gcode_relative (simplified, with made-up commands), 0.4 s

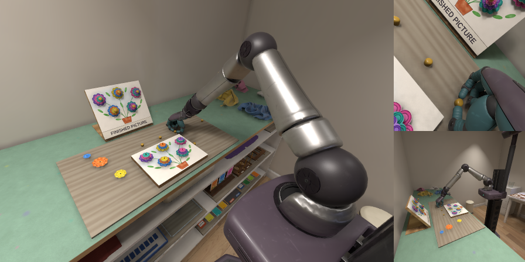R 694 30 7, 0 0 -100, 84 54 0, 6, tips 18 32 107, 18 61 108, 6 43 74, -10 40 66, -21 39 59. Base. Camera -3 366 542, 69 -47 -56, -51 -86 9

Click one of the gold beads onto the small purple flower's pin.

G91 G1 X0.0 Y0.0 Z0.0 A0.0 B0.0 C0.0 S0.0
M100 (thumb) -0.3 2.8 -0.8
M100 (index) 1.2 -5.5 0.2
